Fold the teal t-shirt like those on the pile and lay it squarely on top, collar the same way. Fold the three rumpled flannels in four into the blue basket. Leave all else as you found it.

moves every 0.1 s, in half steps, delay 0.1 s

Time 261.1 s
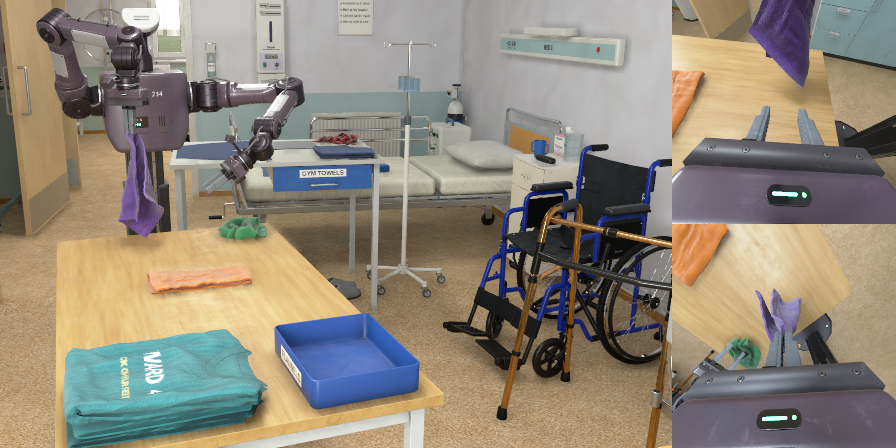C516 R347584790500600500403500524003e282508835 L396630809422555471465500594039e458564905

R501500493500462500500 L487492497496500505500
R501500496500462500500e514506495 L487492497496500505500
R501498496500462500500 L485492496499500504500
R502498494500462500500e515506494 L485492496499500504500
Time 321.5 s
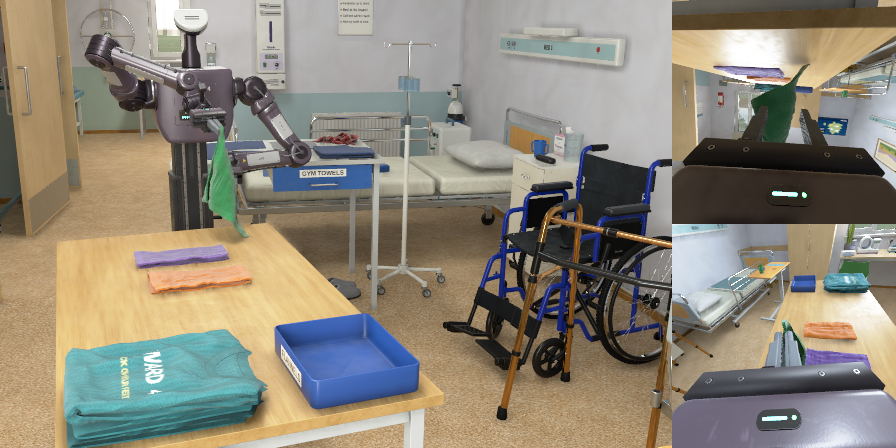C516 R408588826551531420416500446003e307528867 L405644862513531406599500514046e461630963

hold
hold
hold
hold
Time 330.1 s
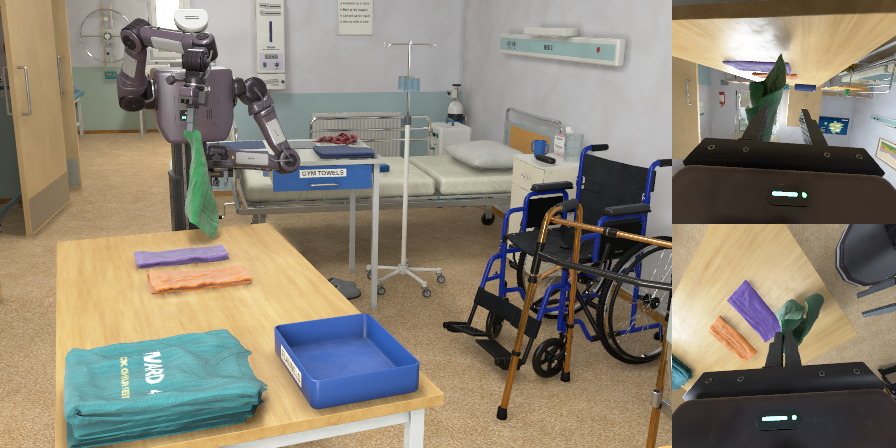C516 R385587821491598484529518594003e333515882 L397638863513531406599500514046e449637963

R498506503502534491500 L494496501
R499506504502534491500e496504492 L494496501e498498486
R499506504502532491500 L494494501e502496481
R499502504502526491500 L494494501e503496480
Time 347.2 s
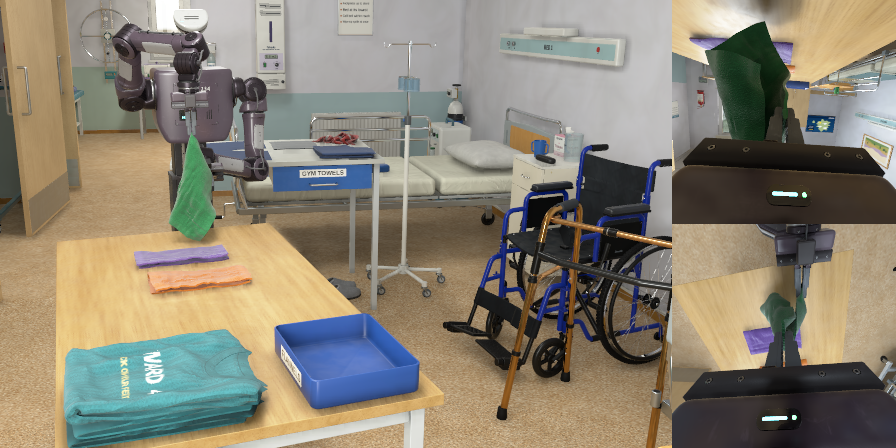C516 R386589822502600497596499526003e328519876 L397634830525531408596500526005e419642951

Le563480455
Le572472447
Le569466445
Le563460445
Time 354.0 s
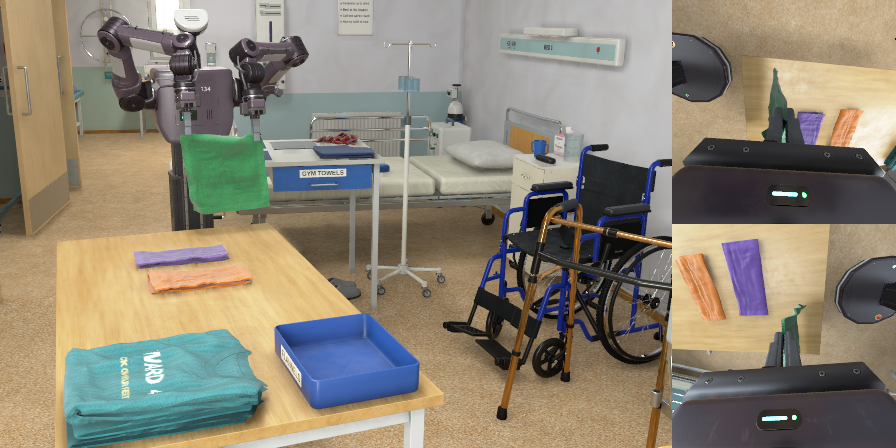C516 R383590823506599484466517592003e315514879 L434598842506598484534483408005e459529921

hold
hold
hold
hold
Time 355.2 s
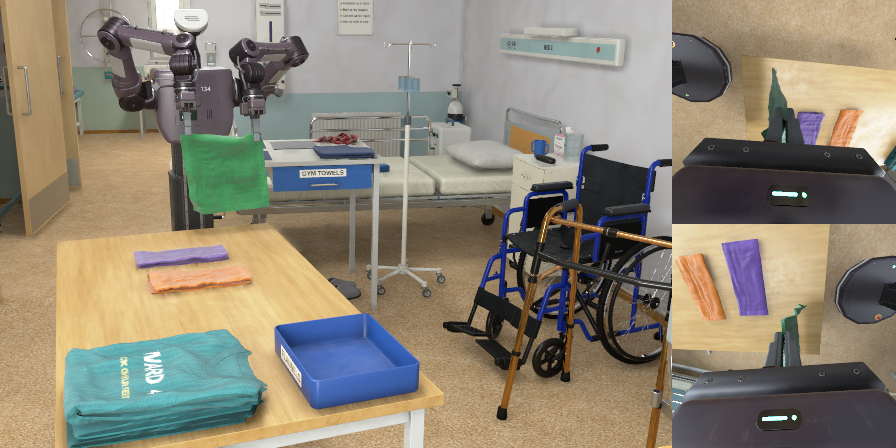C516 R383590823506599484466517592003e315514879 L434598842506598484534483408005e459529921

hold
hold
hold
hold
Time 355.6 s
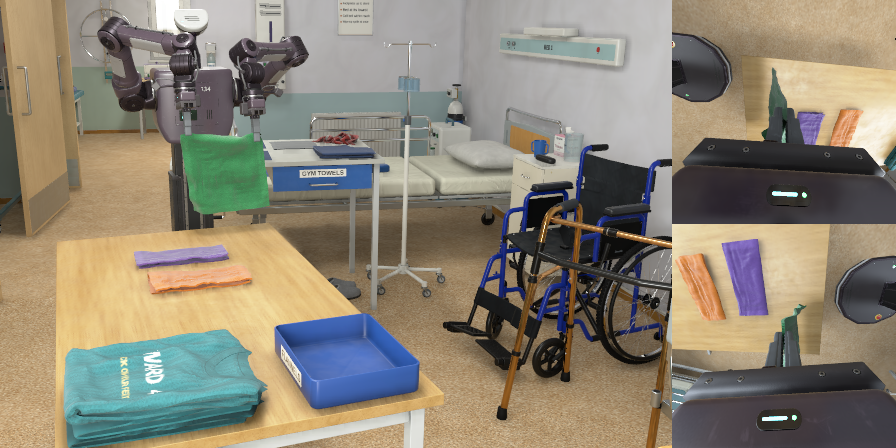C516 R383590823506599484466517592003e315514879 L434598842506598484534483408005e459529921

hold
hold
R503500490496500499500 L503500490497502500500e491494495
R508500473492500497500 L509502476494502498500e484488495
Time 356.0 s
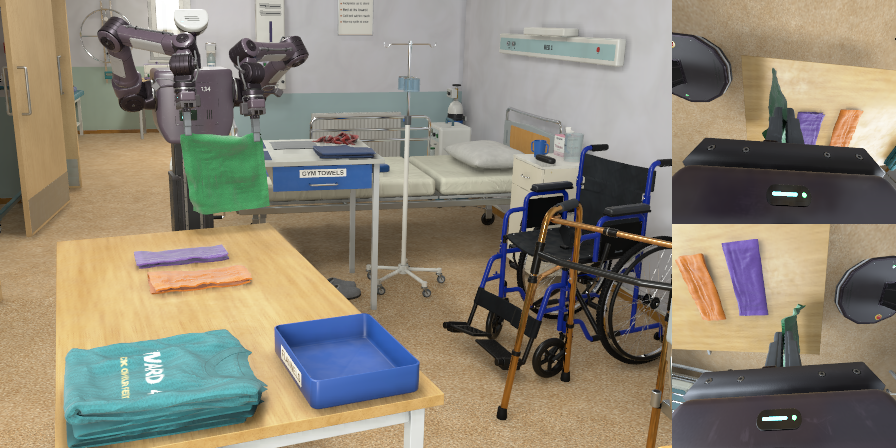C516 R383590823506598483466518592003e315514879 L434598842506598484534482408005e459529921

R514504460488500496500 L515504461488500496500e479486494
R517506450484500495500e514528475 L518508451485500493500e482496491
R519508446482500494500e512536469 L520510445482500494500e488508486
R519512444482500494500 L520514445482500494500
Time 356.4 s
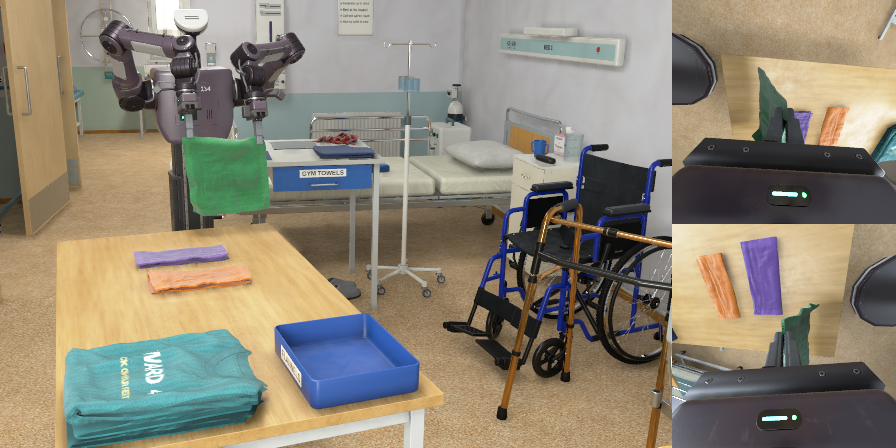C516 R386591813509596474467527590003e317517876 L438599832509596475533473410005e456527920

R519514446485500493500 L519518449484500495500
R518516451487500495500e515534474 L519522454487500495500
R517524455487500495500 L519526454487500495500
R514530460487500495500 L515532458487500495500
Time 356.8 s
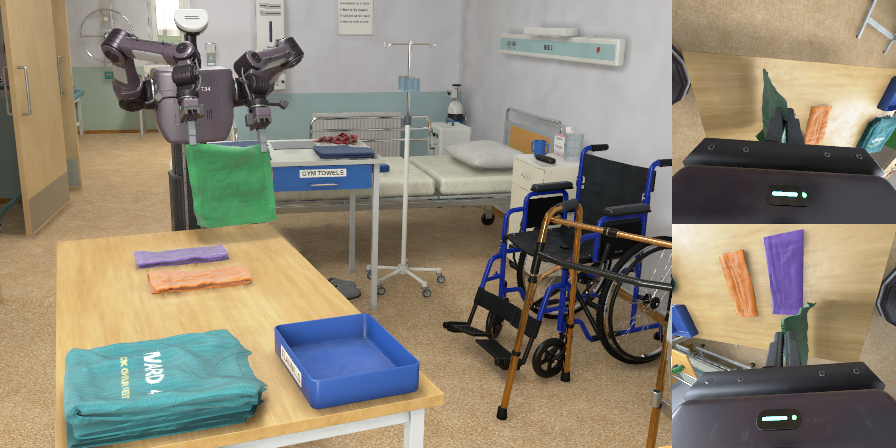C516 R391595801513592464468538587003e320523871 L442604820513593465532462413005e455530917

R508540473488500496500 L510540475488500496500
R502546491 L503546492492500497500
R496550512 L497550510
R490548525502498501500 L491550524502500501500
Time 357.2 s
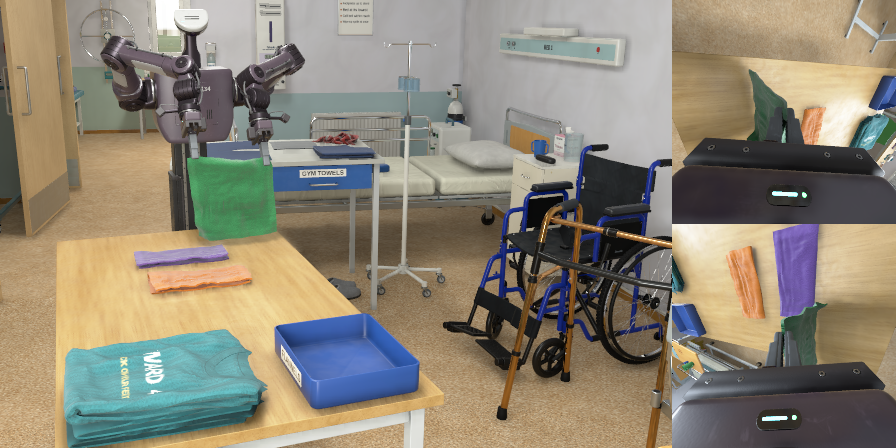C516 R392605796515590459469544584003e320529867 L444614815516590459531456416005e456535914

R486542537506500502500 L488542539508500503500
R481534546510500503500 L483534548512500504500
R479530552512500504500 L481530551512500504500
R480526555513500505500e496502499 L481526551512500504500
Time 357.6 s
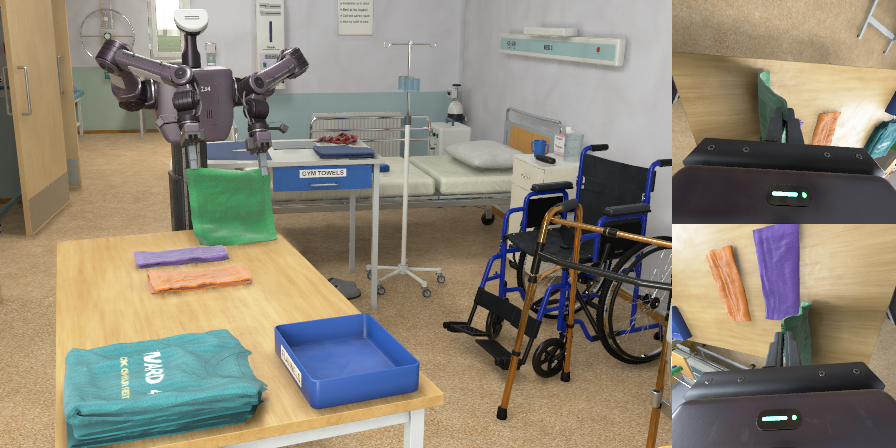C516 R389614804514592464468539586003e316531865 L441623823513592464532462413005e460539914

R480526555515500507500 L482524552516500505500
R478524557519500508500 L481524554519500508500
R478524557521500509500 L481524554519500508500
R478524557519500508500 L482524552519500508500
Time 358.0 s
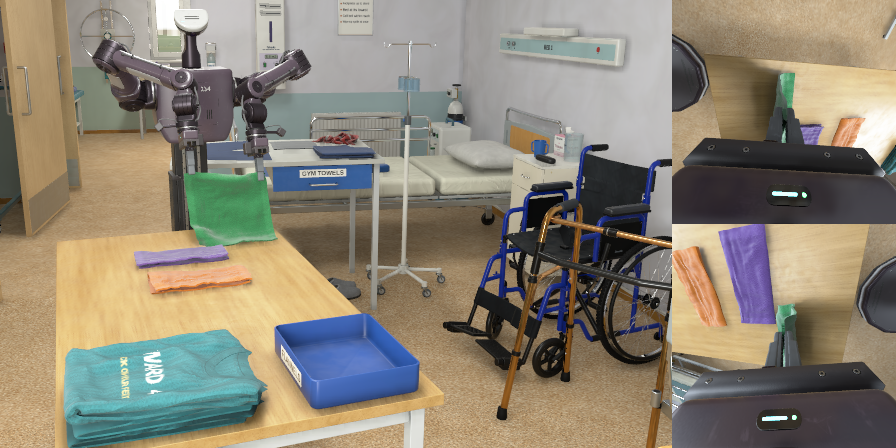C516 R385620816509597476466526591003e314532865 L437629834509597476534474409005e462540915

R478526557518500506500 L481524551519500508500
R478526554518500506500e500506497 L481526551518500506500
R479528552515500507500 L483526548515500504500
R482530552512500504500 L484528546513500503500e499510494
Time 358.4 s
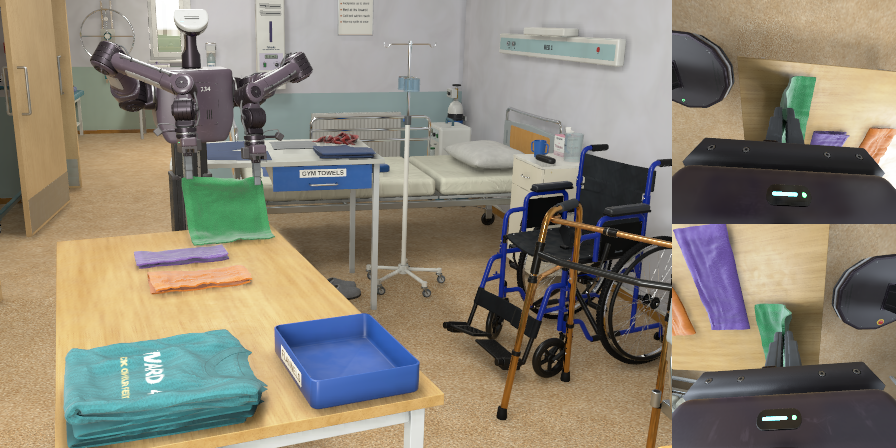C516 R381626827504599489465512593003e312533864 L433635844504599489535488407005e463543916

R481534551512500504500 L484530543513500505500e499510494
R480532548512500504500 L484530543513500505500
R482534549510500503500 L484530543510500503500
R482534549508500503500 L484530543506500502500
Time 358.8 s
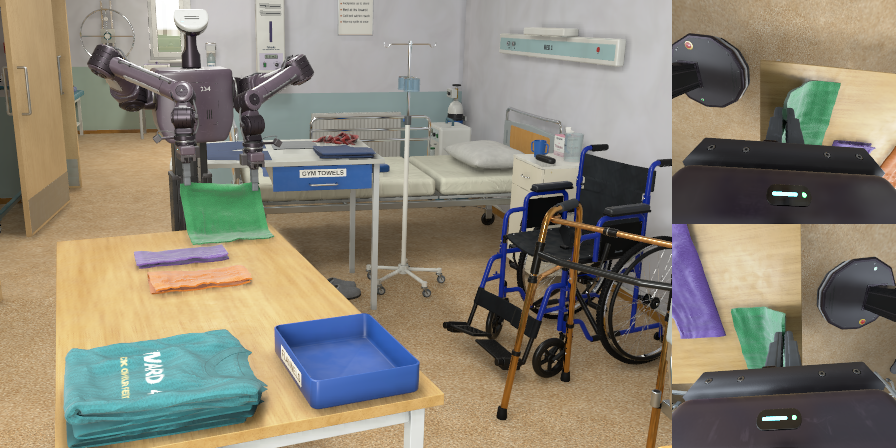C516 R377634838501600497465503594003e310535863 L430641854501600498535498406005e464545915

R481532546 L485530542
R483532545 L485528539
R486526537 L487524533
R489520527 L490518525502500501500
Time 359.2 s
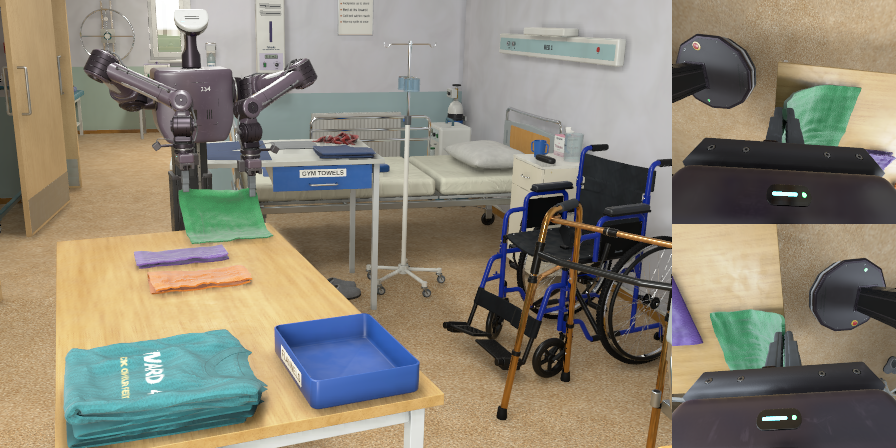C516 R373641848500600499465501594003e307539861 L427648862500600500535500406005e467548917

R494512518e501502498 L495510516
R497506508e504498501 L498504509
R499500504
hold
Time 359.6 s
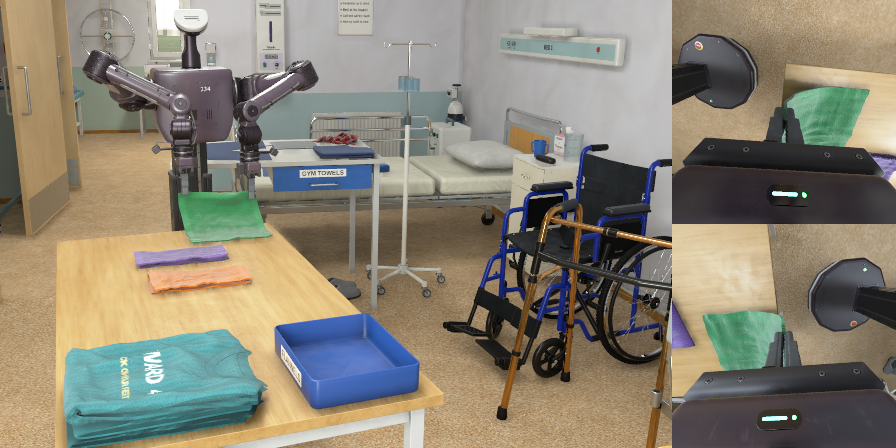C516 R372644851500600499465501594003e306540861 L426651865500600500535500406005e468550917

hold
hold
R503508500 L503510502
R508518496 L506518502
R513512480498500499500 L511514493498500499500e495502493
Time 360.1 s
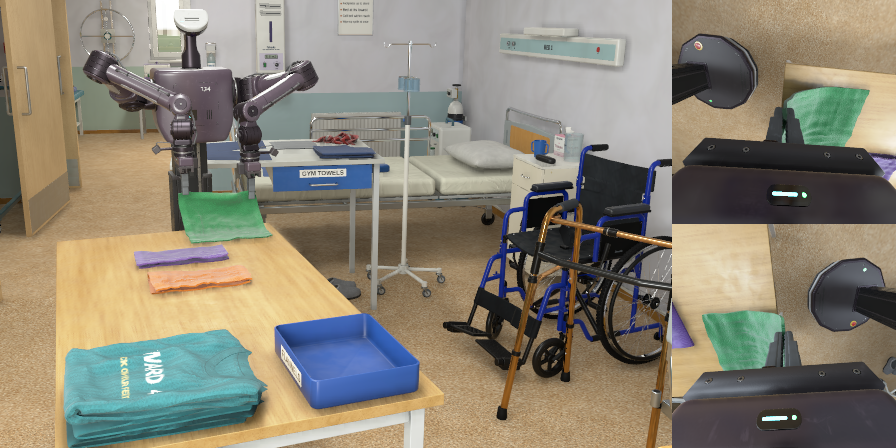C516 R372644851500600499465501594003e307540861 L426651865500600500535500406005e469550917

R518500461495500496500 L513504480494500498500
R519494454494500498500 L512496471494500498500
R517494452494500498500 L512494469494500498500
R518496451494500498500 L512496466494500498500
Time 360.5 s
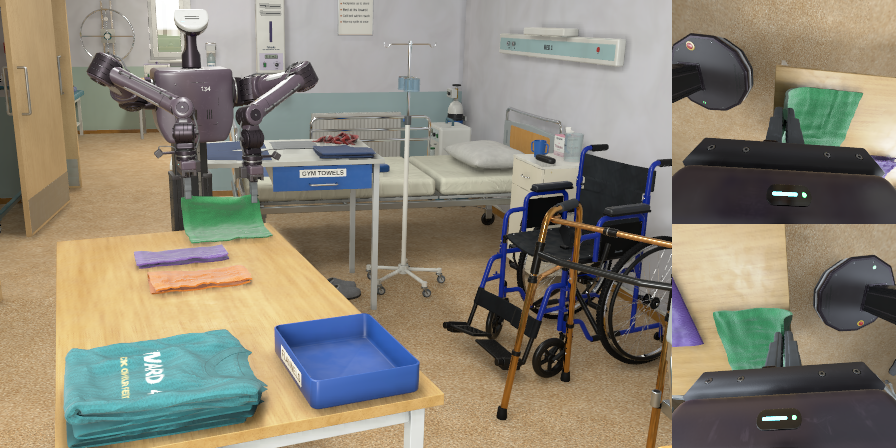C516 R376646843501600497465503594003e310542860 L429653861501600497535497406005e468550916

R518502451492500497500 L512500466492500497500
R517510452492500497500 L513504467492500497500
R516516454492500497500e528514497 L512506469492500497500
R517520455491500498500 L511510470492500497500
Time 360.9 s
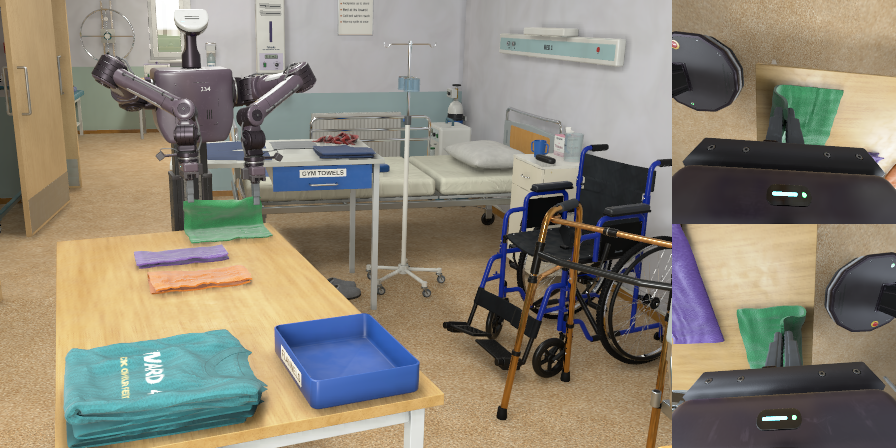C516 R380647832503600492465508593003e314544859 L432653853503600492535492407005e466551914

R516522457491500498500e526530493 L511512473492500497500
R515528458492500497500e519542489 L512516471492500497500
R512530461492500497500e517540491 L509518472492500497500
R513534464492500497500e522534494 L508522473492500497500
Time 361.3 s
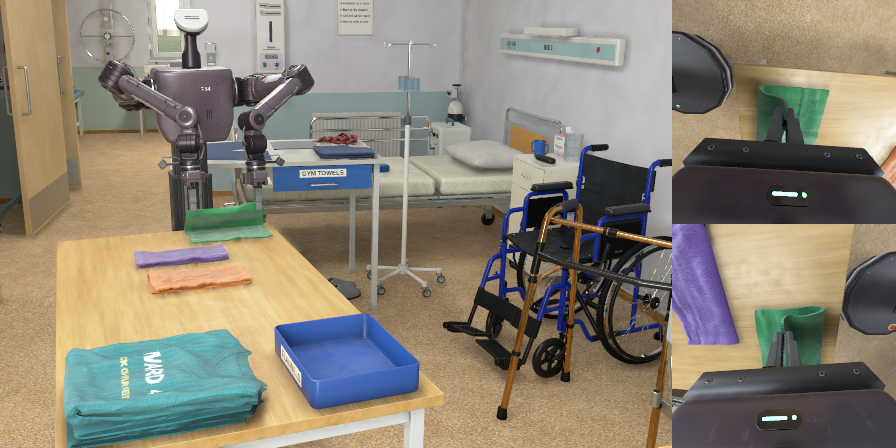C516 R384652822505599487466514593003e319549858 L434656846505599487535486407005e464553912

R512538469492500497500 L510526475491500498500
R509540472492500497500 L509530479491500498500
R509540476494500498500 L506530482494500498500
R505536484 L504526488
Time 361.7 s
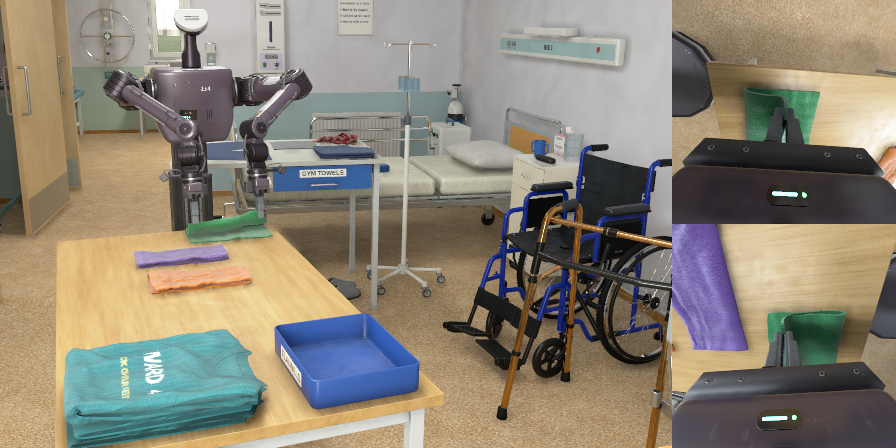C516 R387661814507598482466519592003e323556857 L436663840507598482534481408005e463557910

R502528491e510540497 L503522492
R501516496 L501512498
R497508500 L499504502
hold
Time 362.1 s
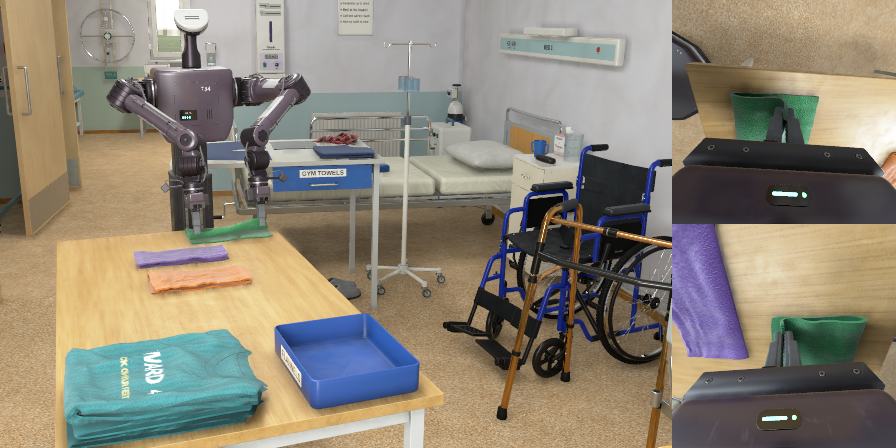C516 R388668811507598481466520592003e325563856 L437668837507598481534480408005e461561908

hold
hold
hold
R499498502497500500540 L499498502498500499539
R499498502497500500540
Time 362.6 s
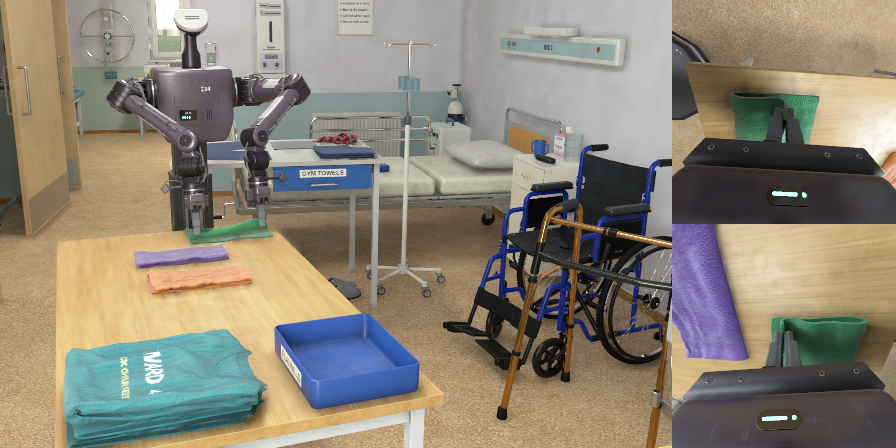C516 R388668811507598481466520592003e325563856 L437668837507598481534480408005e461561908

R499498502500500500540 L500498503
R499498502500500500540
R498498503500500500540
R498498503500500500533
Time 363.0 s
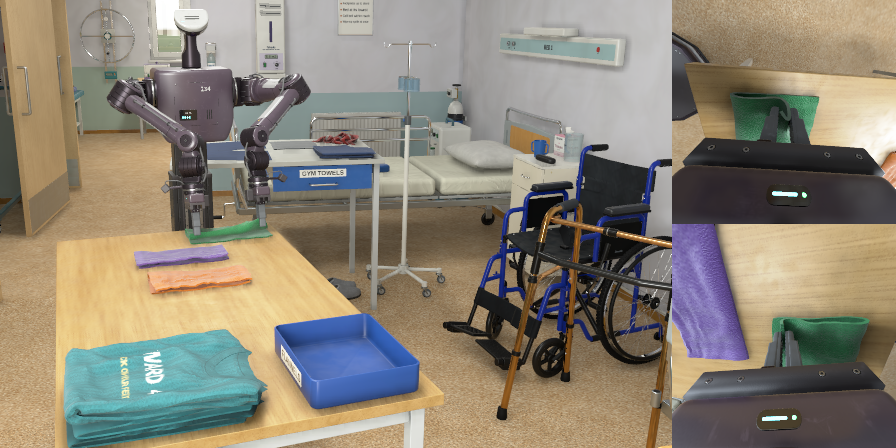C516 R388668811507598480466521592011e325563856 L437668837508598481534479408022e461561908

hold
hold
hold
hold
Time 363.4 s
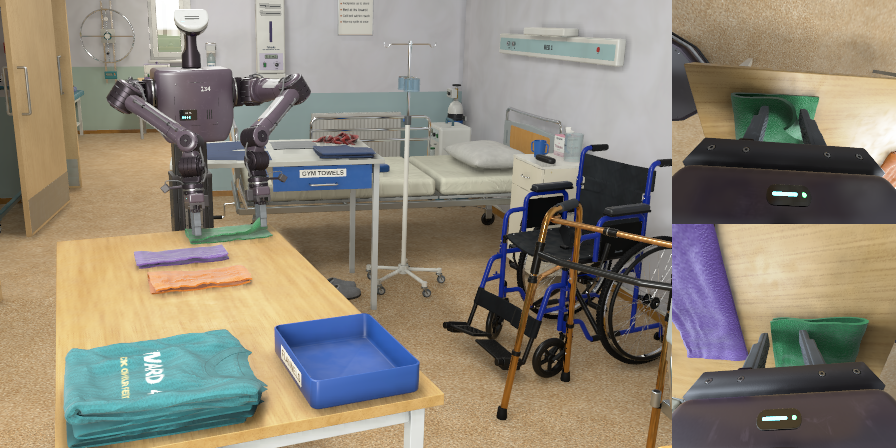C516 R388668811507598481466521592044e325563856 L437668837508598480534479408044e461561908

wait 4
R499490502 L499490502
R501474498 L500474497e494486498
R501454498 L501452496502500501500e493474499
R499438502504500501500 L501434498504500501500e495466503
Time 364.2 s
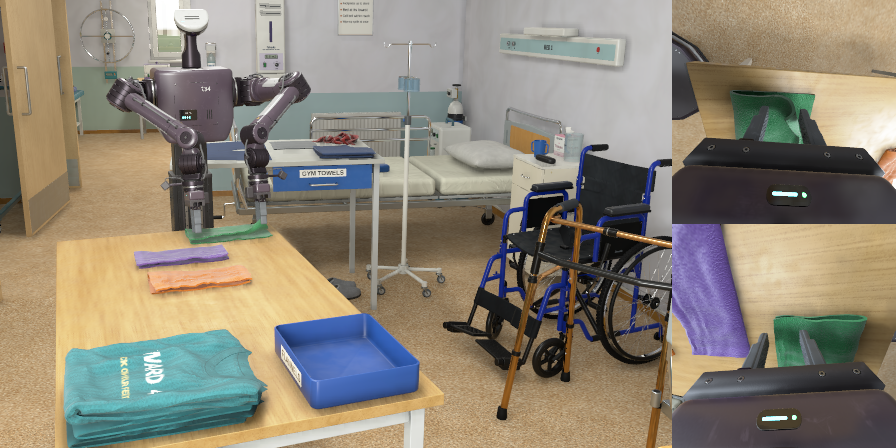C516 R388664810507598480466521592044e325562856 L437664837507598480534479408044e461559909

R496432505508500503500 L499432502506506502500
R493440505508500503500 L498446503509514502500
R488452509509500502500 L495462503512522501500
R480458510510498503500 L490470503512528501500
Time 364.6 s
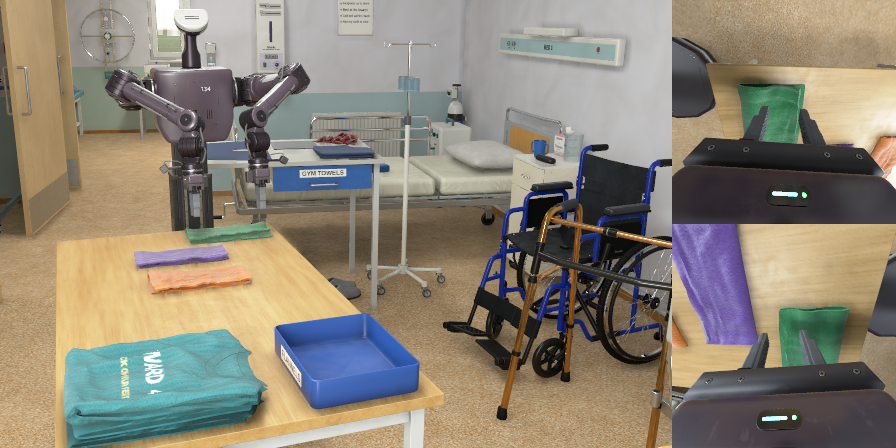C516 R388651811505599485465516592044e324555857 L437651837505599485528485405044e461552910

R469458511509498505500 L488474503510530500500
R460456515509498505500 L485474503510532500500
R456454517510498503500 L480474502510532500500
R452454516512498504500 L479476504510532500500
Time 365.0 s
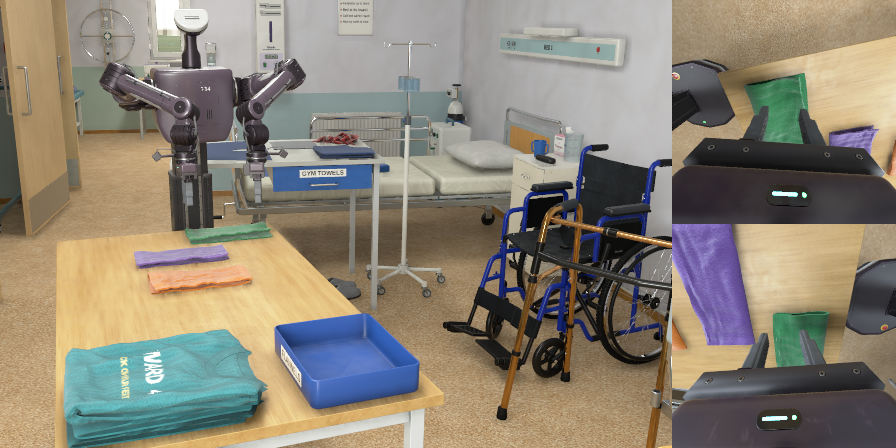C516 R381642813503600493464508593044e320549858 L434646837501600493504493400044e457548908

R454460517509498505500e482474506 L480482502510532500500
R458468518508498503500 L483490502509532502500
R462474513506498502500 L486494502504532501500e478508486
R467478513 L487496500503532500500
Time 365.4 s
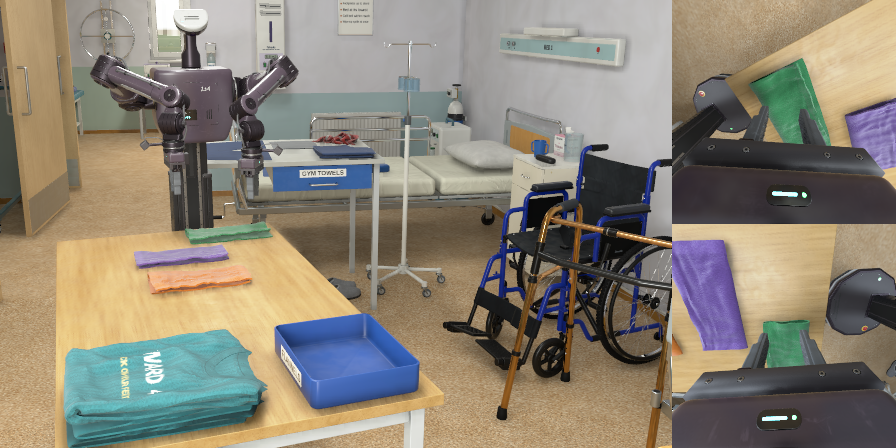C516 R371634816500600499462501593044e313543859 L430643837500600500480500402044e451546906

R472482513500498500500 L487496500500534500500
R470482512 L487496500500534500500
R466484514 L487496500500532500500
R466484514500498500500 L486496499500532500500e487510490
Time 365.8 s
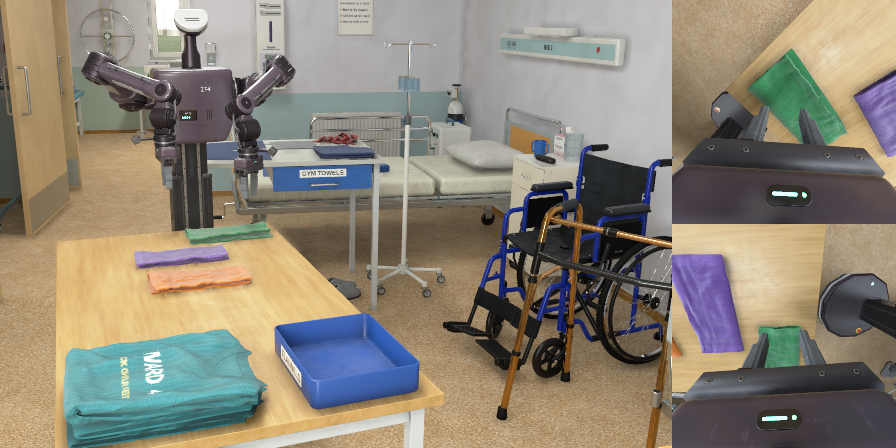C516 R364630819501600500461501592044e305541861 L427642836500600501455501411044e448545905

R466484514 L486496499500534500500e489510491
R463484514500498503500 L484500500500534500500
R461486518 L484498498499534502500
R461484518500498500500 L483496499500534500500
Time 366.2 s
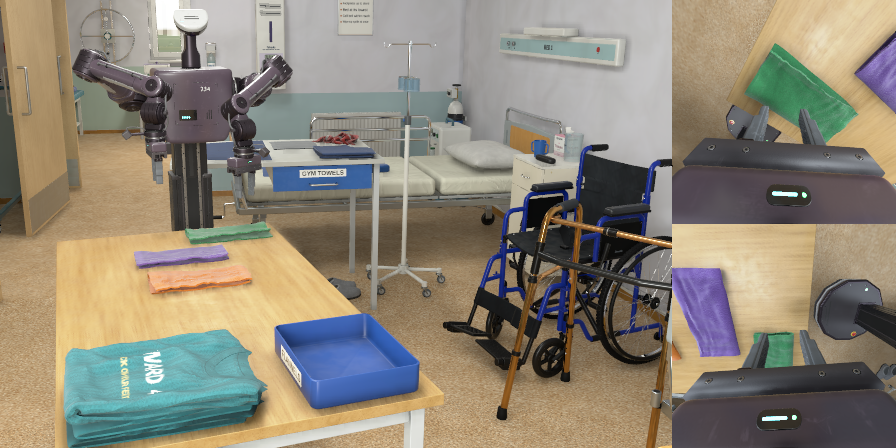C516 R356627821500600500460500591044e297539863 L424642835500600500434500425044e446545903

R459484516 L482496496498532499500
R458486518500498500500 L480498497498532499500e483510489
R457488519 L481498498500532500500e486516489
R457486519500498500500 L484500498500534500500e482508491
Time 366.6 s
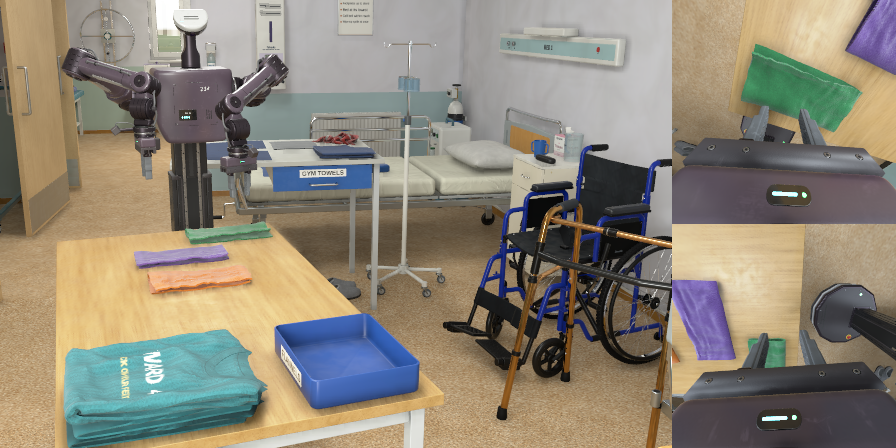C516 R347624825500600500458500591044e288538866 L420641834501600500417500444044e443545902

R461488518 L484498498500530500500e478500493
R469490514 L487498500499524502500
R479494511 L492498501499516502500
R489494507 L498498503500508500500
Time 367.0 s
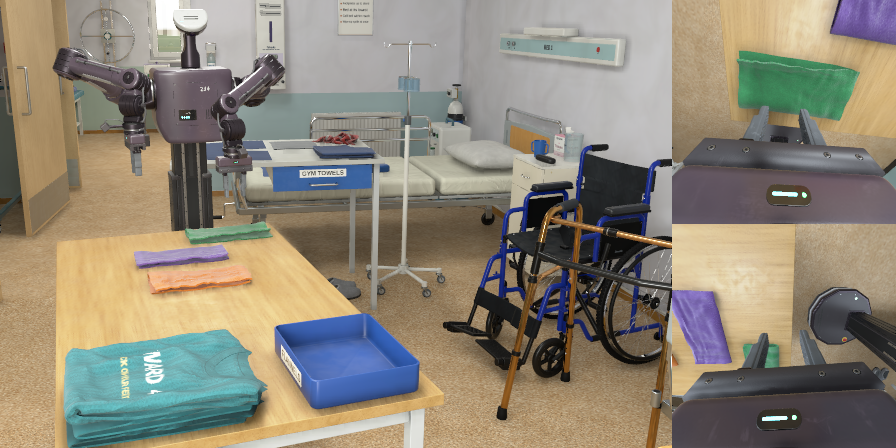C516 R339622827501600500458501591044e279538869 L416641833500600500407500463044e440545901

L500498503
hold
hold
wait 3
R503498505
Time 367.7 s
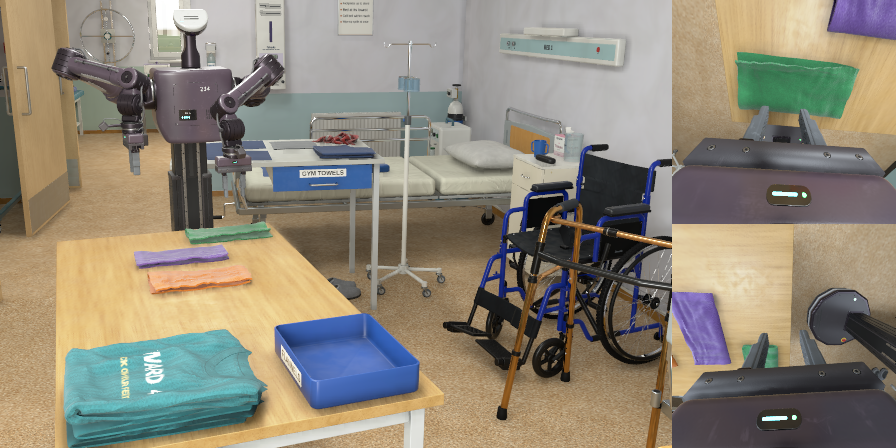C516 R338621828500600500458500591044e278538870 L416641833500600500406500465044e439544901

L503498505
hold
hold
L500500503
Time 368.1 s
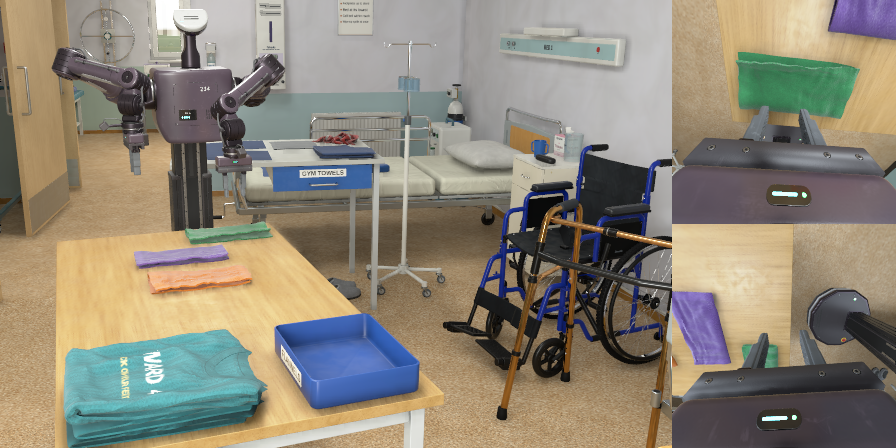C516 R338621828500600500458500591044e278538870 L416641833500600500406500465044e440544901

L500502503500500500527
L496512502
L494524501
L491540498
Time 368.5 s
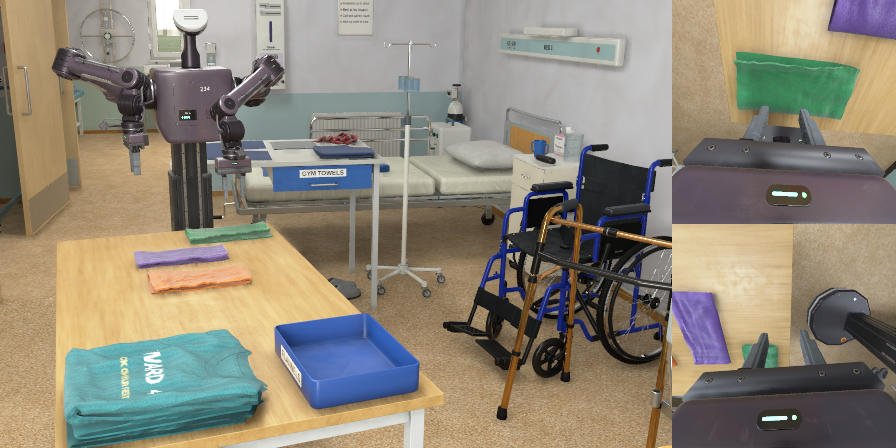C516 R338621828500600500458500591044e278538870 L415643833500600500406500465044e439545901

L488552496e486552482
Re511492499 L488556496
L488556499
L490556500
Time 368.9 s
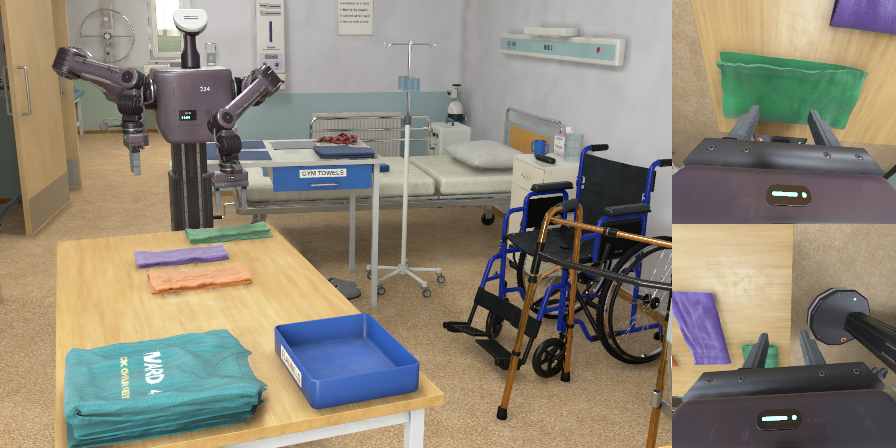C516 R338622828500600500458500591044e278537870 L413655831500600500406500465071e437554898

L492556501e484554488
L496546502e489552491
L498534503
L499520502
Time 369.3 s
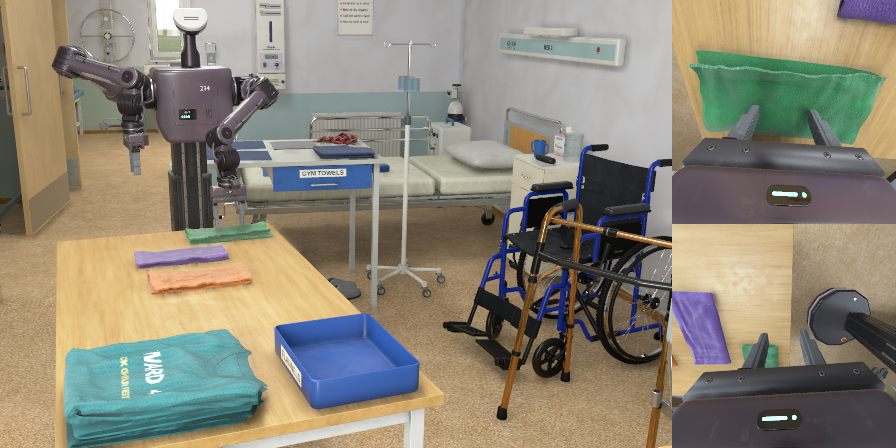C516 R338621828500600500458500591044e278536870 L411666831500600500406500465071e435564896

L500508503
hold
hold
hold
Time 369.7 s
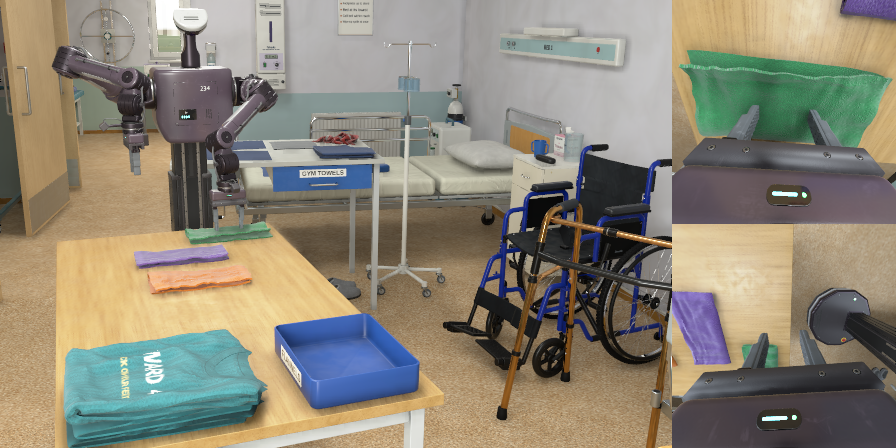C516 R338621828500600500458500591044e278536870 L411668830500600500406500465071e434566895

L502504504
L502510504
L502512504
L502512504
L500510503
